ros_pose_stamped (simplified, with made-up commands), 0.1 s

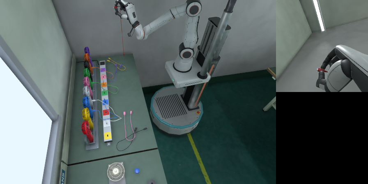R 586 -291 585, 71 -69 13, -19 -1 98, 0, tips 25 53 153, 26 81 156, 9 64 89, -14 61 79, -31 59 72. Base. Camera 730 1027 1137, -15 -62 -77, -97 24 -1
pose: {position: {x: 0.5863, y: -0.2911, z: 0.5846}, orientation: {x: 0.624, y: 0.214, z: 0.343, w: 0.669}}
gripper: {position: 0.0000}
thumb: {thumb_x: 0.0252, thumb_y: 0.0531, thumb_z: 0.1534}
index: {index_x: 0.0258, index_y: 0.0806, index_z: 0.1564}
middle: {middle_x: 0.0093, middle_y: 0.0642, middle_z: 0.0889}
ring: {ring_x: -0.0142, ring_y: 0.0606, ring_z: 0.0793}
little: {little_x: -0.0311, little_y: 0.0593, little_z: 0.0724}
base: {forward: 0.0000, left: 0.0000, turn_left: 0.000}

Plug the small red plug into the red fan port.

pose: {position: {x: 0.5863, y: -0.2910, z: 0.5847}, orientation: {x: 0.624, y: 0.214, z: 0.343, w: 0.669}}
thumb: {thumb_x: 0.0264, thumb_y: 0.0653, thumb_z: 0.1474}
index: {index_x: 0.0278, index_y: 0.0683, index_z: 0.1501}
middle: {middle_x: 0.0093, middle_y: 0.0636, middle_z: 0.0892}
ring: {ring_x: -0.0146, ring_y: 0.0603, ring_z: 0.0791}
little: {little_x: -0.0303, little_y: 0.0589, little_z: 0.0730}
base: {forward: 0.0000, left: 0.0001, turn_left: 0.000}
